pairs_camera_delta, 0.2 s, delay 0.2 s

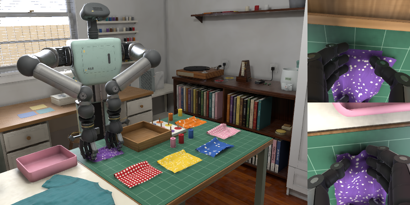R -309 259 1361, 2 96 29, -66 -20 72, 27, tips 0 -24 144, 23 21 146, 0 21 146, -23 21 147. L -198 229 1452, 1 96 27, 67 20 -72, 36, tips 0 29 145, 23 -26 147, 0 -25 147, -23 -26 146. Base. Camera 624, -4 -96 -27

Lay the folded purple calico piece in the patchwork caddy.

R: position x=-2 y=-19 z=-4 rotation rx=-0.4 ry=+0.0 rz=+0.0 grip=+1 thumb thumb_x=+0 thumb_y=-1 thumb_z=+0 index index_x=+0 index_y=+1 index_z=+0 middle middle_x=+0 middle_y=+1 middle_z=+0 ring ring_x=+0 ring_y=+1 ring_z=+0 | L: position x=-2 y=-20 z=-4 rotation rx=+0.0 ry=+0.2 rz=-0.5 grip=-1 thumb thumb_x=+0 thumb_y=+0 thumb_z=+0 index index_x=+0 index_y=-1 index_z=+0 middle middle_x=+0 middle_y=+0 middle_z=+0 ring ring_x=+0 ring_y=+0 ring_z=+0 | base forward=+0 left=+0 turn_left=+0.0
